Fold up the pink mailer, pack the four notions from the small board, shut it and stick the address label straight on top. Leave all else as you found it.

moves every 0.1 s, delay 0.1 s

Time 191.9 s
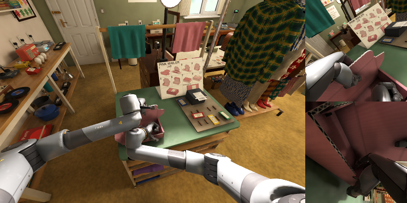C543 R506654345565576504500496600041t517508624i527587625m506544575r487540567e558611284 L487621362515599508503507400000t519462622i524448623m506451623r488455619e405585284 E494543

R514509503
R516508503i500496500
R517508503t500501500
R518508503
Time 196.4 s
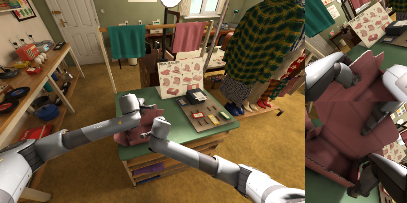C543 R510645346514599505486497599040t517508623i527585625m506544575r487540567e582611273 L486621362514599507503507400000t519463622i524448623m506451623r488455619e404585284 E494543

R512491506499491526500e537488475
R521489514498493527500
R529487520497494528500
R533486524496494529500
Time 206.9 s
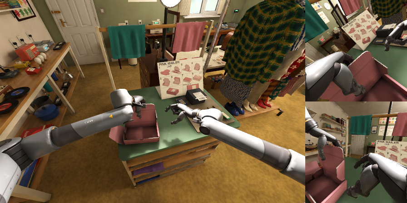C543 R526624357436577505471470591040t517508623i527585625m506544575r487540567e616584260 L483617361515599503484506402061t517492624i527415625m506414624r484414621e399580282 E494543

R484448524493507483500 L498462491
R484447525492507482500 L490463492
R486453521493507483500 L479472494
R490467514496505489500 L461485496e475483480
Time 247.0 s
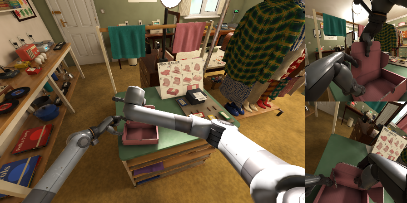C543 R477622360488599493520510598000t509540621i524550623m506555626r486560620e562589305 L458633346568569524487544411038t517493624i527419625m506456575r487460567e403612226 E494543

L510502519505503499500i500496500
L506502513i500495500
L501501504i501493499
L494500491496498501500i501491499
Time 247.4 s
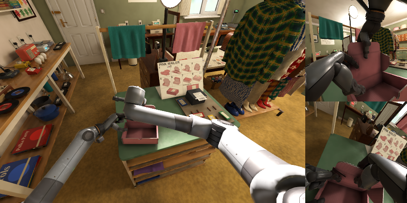C543 R478622361488599493520509598000t510541621i524551623m506556626r486560620e562589305 L462634351571566526484550415037t517492624i526422625m506456575r487460567e405613233 E494543

L486498482491496502500i501490499
L478497484489495502500i501493500
L473497491490495501500
L463496495493497501500
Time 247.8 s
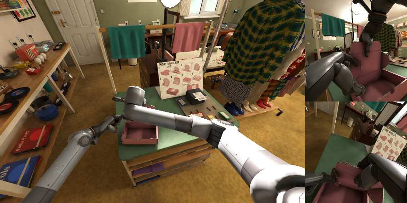C543 R477622360488599493520509598000t510540621i524551623m506555626r486560620e561589305 L456633346568570522487542410041t517492624i527413625m506456575r487460567e402611227 E494543

L455495495i500502500
Rt513530485r500497499 L461496496i500504500
L474497498
L489499500
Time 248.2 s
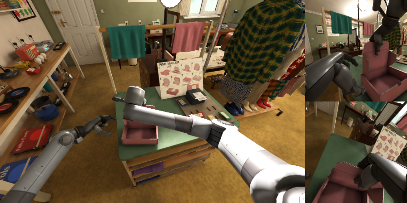C543 R477622360488599493520509598000t510540621i524551623m506555626r486560620e562589305 L440631343567572520489536407041t517493624i527413625m506456575r487460567e395606223 E494543

hold
hold
hold
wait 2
L499501502
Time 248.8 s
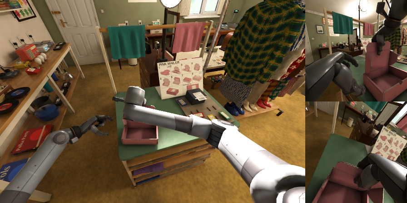C543 R477622360488599493520509598000t510540621i524550623m506555626r486560620e561589305 L437630343567572520489536407040t517493624i527415625m506456575r487460567e394605223 E494543

hold
hold
hold
R500506500 L497475501494495508500e491491500
R501503500 L494448502489490517500e482483507
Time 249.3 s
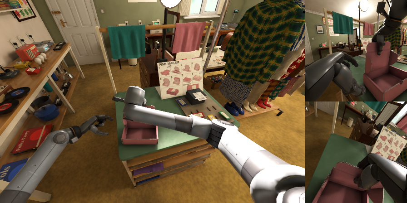C543 R477622360488599493520509598000t510540621i524550623m506555626r486560620e561589305 L437630343567572520489536407040t517493624i527415625m506456575r487460567e394605223 E494543

R510502500499495500500 L494435502488487521500e479479520
R521503501499489500500 L494437502488487521500e479477532
R529503503500487499500 L496454502491490516500
R530502503500487499500 L498476502495495509500
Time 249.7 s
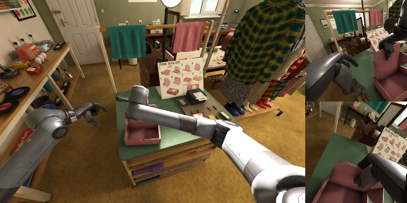C543 R482621360488599491512510599000t510540621i524551623m506555626r486560620e567589304 L434606343542590516498518402040t517493624i527415625m506456575r487460567e387596230 E494543

R529502502499486499500 L499492501
R527502502499486499500e532492492
R522502502500490500500
R514503501500494500500
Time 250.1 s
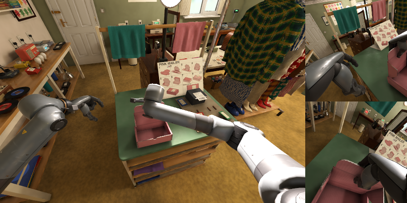C543 R493621361491599489493510599000t510540621i524551623m506555626r486560620e580587300 L432600343534593513502514401040t517493624i527415625m506456575r487460567e384593235 E494543

R507503501 L501500500
R503503501499499499500
hold
hold
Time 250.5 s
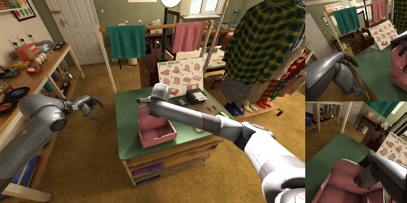C543 R497621361491599488487510599000t510540621i524551623m506555625r486560620e584586299 L432600343534593513501514401040t517493624i527415625m506456575r487460567e384593235 E494543

hold
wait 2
L501499500
hold
hold
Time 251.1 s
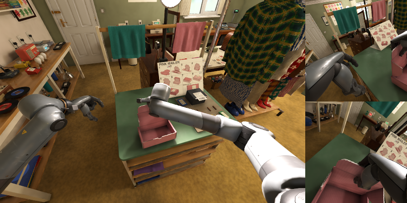C543 R497621361491599488487511599000t510540621i524551623m506555626r486560620e584586299 L433600343534593513501514401040t517493624i527415625m506456575r487460567e384593235 E494543

hold
R500500500500500500500
hold
hold
hold
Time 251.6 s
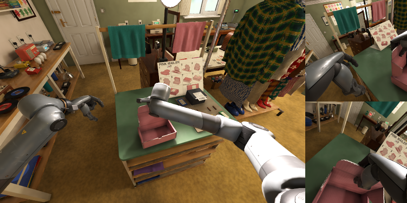C543 R496621361491599488487511599000t510540621i524551623m506555626r486560620e584586299 L433600343534593513501514401040t517493624i527415625m506456575r487460567e384593235 E494543

R500500500500500500500
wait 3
Rt509523490i499488495m500490495
Rt503508498i500496499m500497499r500499500
Rt500499500i500501500m500501500r500501500
Rt500499500i500501500m500501500r500502500
Rt501499500i500502500m500502500r500502500
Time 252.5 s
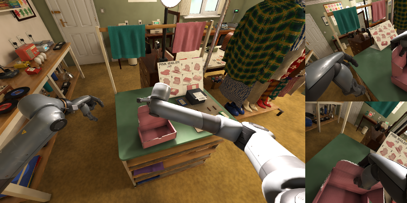C543 R496621361490599488487511599000t509538622i524552624m506556626r486560620e584586299 L433600343534593513501514401040t517493624i527415625m506456575r487460567e384593235 E494543

Rt501498500i500502500m500502500r500503500
Rt502495500i501506500m500507499r499506500
Rt505487501i501513501m500511499r499511501 L501500500
Rt505484501i502518501m500515499r499515501
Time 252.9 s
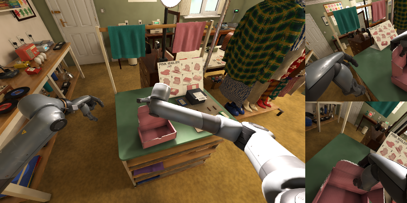C543 R496621361491599488487511599007t511535622i524556624m506561625r486565620e584586299 L433600343534593513501514401040t517493624i527415625m506456575r487460567e384593235 E494543

Rt504481501i502520501m500516499r499517501 L500500500
Rt503482501i502519501m500516500r498518500
Ri501513500m500512500
Rt501492500r499506500
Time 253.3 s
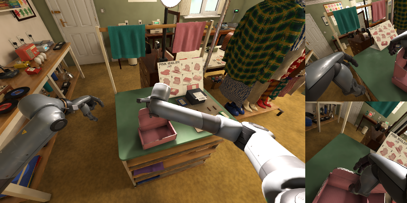C543 R496621361490599488487511599050t516513624i527580625m506580625r484586621e584586299 L433600343534593513501514401040t517493624i527415625m506456575r487460567e384593235 E494543

Rr500499500
Ri500501500r500497500
Rr500496500
hold
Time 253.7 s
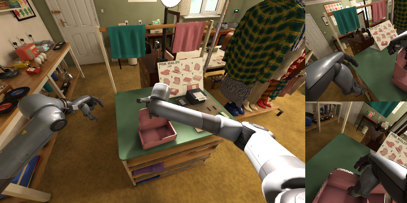C543 R496621361490599488487511599060t516508623i527584625m506585625r484587621e584586299 L433600343534593513501514401040t517493624i527415625m506456575r487460567e384593235 E494543

Rr500498500
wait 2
R500497500
R501482500500500499500
R502466500
R502457500t501500500
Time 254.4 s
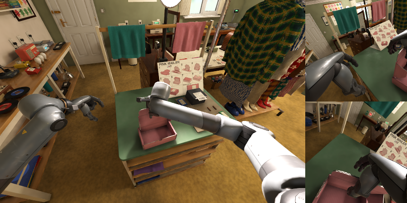C543 R497618361491599488487511599060t516508623i527584625m506585625r484585621e584585300 L433600343534593513501514401040t517493624i527415625m506456575r487460567e384593235 E494543

R504456501t501501500
R519465506
R537475511t500501500 L499500500
R551483516e532486487 L494498501500501500500
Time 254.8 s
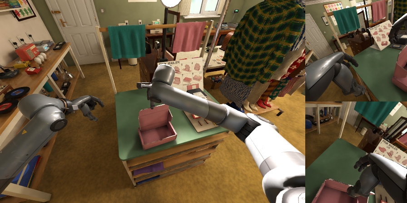C543 R500601362491599488487510599060t517508623i527584625m506585625r484585621e586579302 L433600343534593513501514401040t517493624i527415625m506456575r487460567e384593235 E494543

R558488517 L486495501500502500500
R561490516 L470492502500505500500
R560491512500500499500 L455490503500508500500
R560494504502499498500 L448488504500509500500
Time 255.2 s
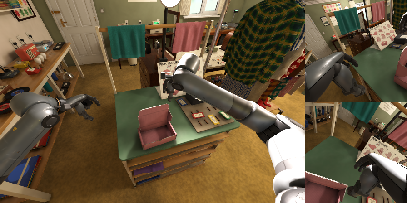C543 R524595369491599488487511599059t517509623i527584625m506585625r484585621e599573295 L425598343534593512498514401040t517493624i527415625m506456575r487460567e382591233 E494543

R560498496503498497500 L449487504500509500500
R562501489504498497500 L462489502500507500500
R562502485504498497500 L477493501500504500500
R562503483504498496500e530476451 L489497500
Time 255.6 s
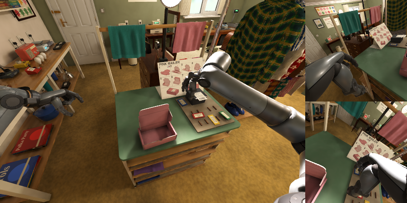C543 R551593368494600492485507599059t517509623i527584625m506585625r484585621e614569280 L406593345536593507485514402040t517493624i527415625m506456575r487460567e379585234 E494543

R560503483504498496500e525474450 L496499500
R553502485503498497500
R542502488502499497500
R524502494501500498500
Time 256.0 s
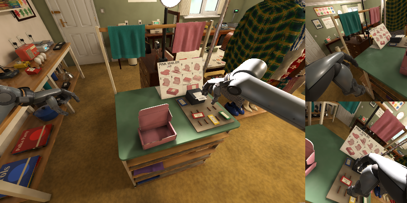C543 R576594361499600499482501598059t517509623i527584625m506585625r484585621e624559259 L403592345536593507484514402040t517493624i527415625m506456575r487460567e379585235 E494543

R508501498
hold
hold
R500500500
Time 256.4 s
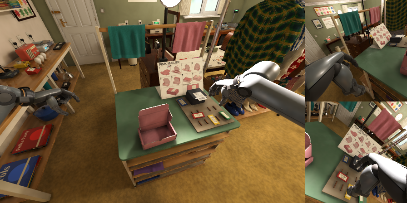C543 R583595359501600500482500598059t517509623i527584625m506585625r484585621e625558254 L403592345536593507484514402040t517493624i527415625m506456575r487460567e379585235 E494543

hold
hold
hold
hold
Ri500501500m500499500
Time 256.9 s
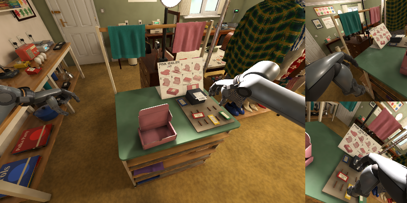C543 R583595360501600500482501598059t517509623i527584625m506585625r484585621e626558254 L403592345536593507484514402040t517493624i527415625m506456575r487460567e379585235 E494543

Rt500495501i501506501m500488496r501494499 L500499499
Rt500487501i501514501m500470481r502474489
Rt500482499i502517499m500464463r503457466
Rt500484498i501514498m500473460r502464452
Rr501482461
